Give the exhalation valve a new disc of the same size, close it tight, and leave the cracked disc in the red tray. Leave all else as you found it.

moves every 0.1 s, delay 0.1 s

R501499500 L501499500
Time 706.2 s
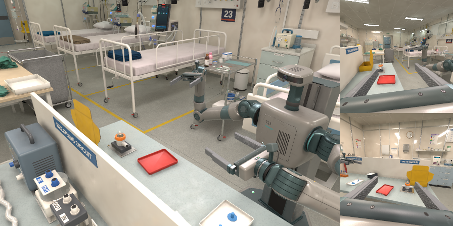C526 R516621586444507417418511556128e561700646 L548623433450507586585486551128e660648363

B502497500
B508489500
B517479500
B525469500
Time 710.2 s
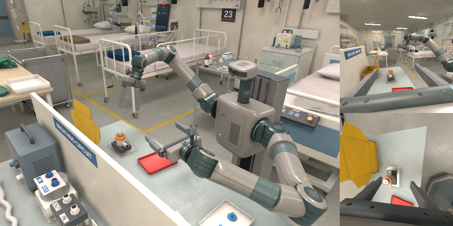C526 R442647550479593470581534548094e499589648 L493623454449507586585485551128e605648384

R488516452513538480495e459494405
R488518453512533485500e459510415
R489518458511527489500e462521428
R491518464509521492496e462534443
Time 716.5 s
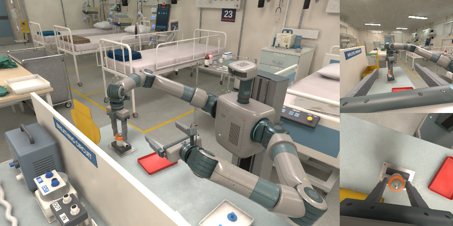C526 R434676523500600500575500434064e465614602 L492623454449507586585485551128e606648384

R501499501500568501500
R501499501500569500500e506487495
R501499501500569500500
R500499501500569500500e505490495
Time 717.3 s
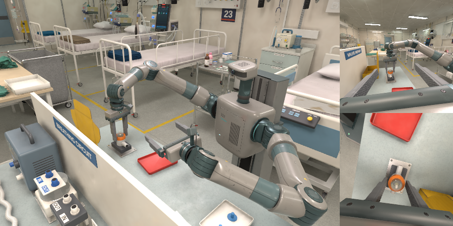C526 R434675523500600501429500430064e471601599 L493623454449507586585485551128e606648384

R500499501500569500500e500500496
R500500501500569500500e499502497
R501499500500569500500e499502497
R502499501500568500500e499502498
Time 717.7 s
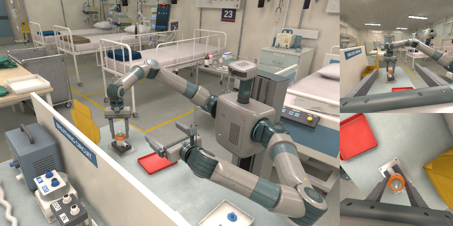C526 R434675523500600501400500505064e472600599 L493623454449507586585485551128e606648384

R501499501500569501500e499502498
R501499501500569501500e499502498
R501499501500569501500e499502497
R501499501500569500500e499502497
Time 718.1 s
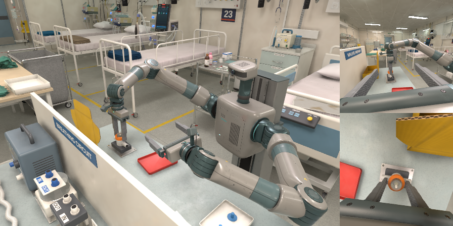C526 R434675523500600501429499571064e472600599 L493623454449507586585485551128e606648384

R500499501500569500500e499502497
R500499500500568500500e499502497
R501500500500568501500e499502497
R501500501500569501500e499501497
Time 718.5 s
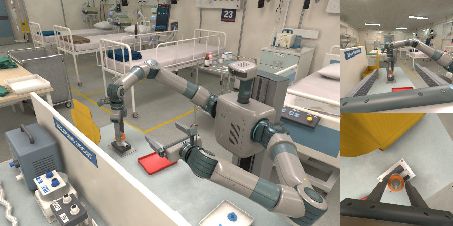C526 R434675523500600500515499599064e472600599 L493623454449507586585485551128e606648384

R501499501500569500500e499501498
R501499501500569500500e499501498
R501499501500569500500e498502497
R501500501500569500500e499502497
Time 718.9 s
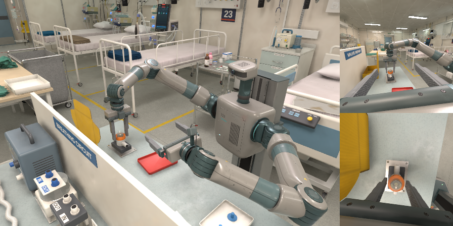C526 R434675523500600500583500555064e472599599 L493623454449507586585485551128e606648384

R501499501500556501500e499502497
R500499501500534501500
hold
hold
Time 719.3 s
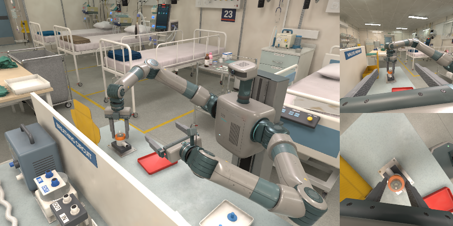C526 R434675523500600501599500490064e472599599 L493623454449507586585485551128e606648384

R501499500
hold
R501499500500487500480
R501499501500465499500e494510500
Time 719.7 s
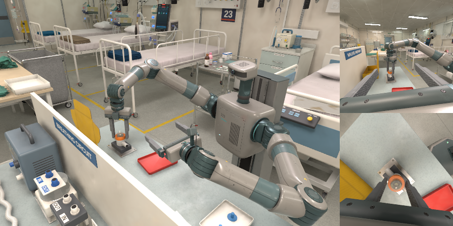C526 R434675523499600501599501487062e472599599 L493623454449507586585485551128e606648384

R501499501500446499500
R501499501500436499500e491517502
R501499501500433499500
R501499501500431499500e491518501
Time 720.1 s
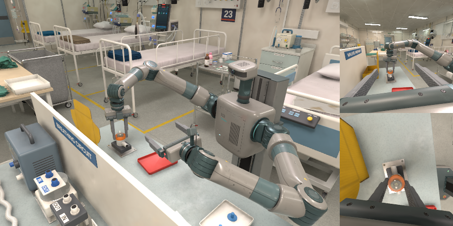C526 R434675523499600501588500548055e471602600 L493623454449507586585485551128e606648384

R501499501500431499500
R501499501500431499500e492517499
R501499501501432499500
R501499501501432499500e493516498
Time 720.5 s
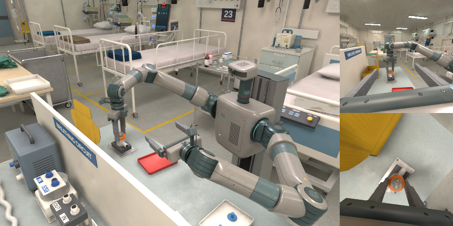C526 R434675523499600500523500597055e468607601 L493623454449507586585485551128e606648384

R501499501501432500500
R501499501501431500500e494514497
R501499501501431500500
R501499501501431500500e495513497
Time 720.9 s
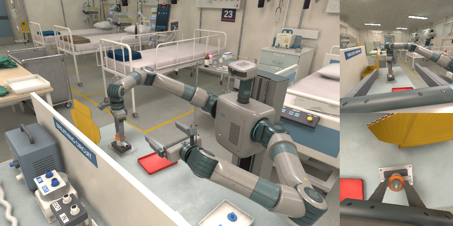C526 R434675523500600500444500583055e466612602 L493623454449507586585485551128e606648384

R501499501501432500500
R501499501501432500500e495513496
R501499501501432500500e499504497
R501499501500433500500
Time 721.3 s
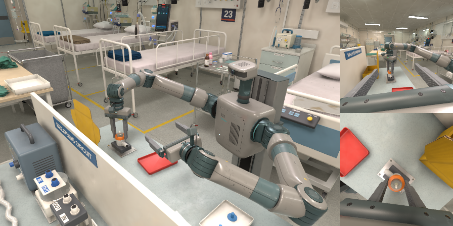C526 R434675523500600500401500515055e465616602 L493623454449507586585485551128e606648384

R501499501500434500500
R501499501500434500500
R501499501500434500500e500499498
R501499501500433500500
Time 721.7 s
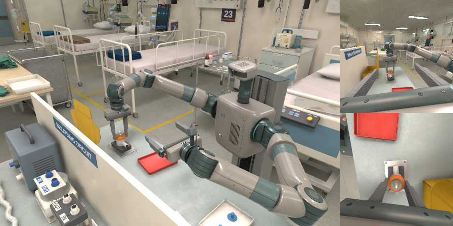C526 R434675523500600500421500439055e465616602 L493623454449507586585485551128e606648384

R501499501500433500500
R501499501500433500500
R501499501500433500500
R501499501500433500500
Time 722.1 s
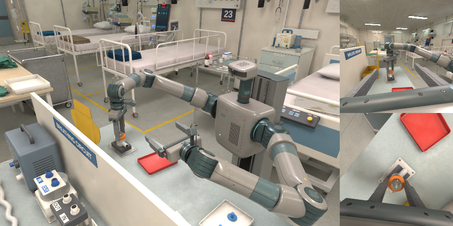C526 R434675523500600500490500401055e465616602 L493623454449507586585485551128e606648384

R501499501500432500500
R501499501500432500500
R501499501500438500500e497508497
R501499501500459500500
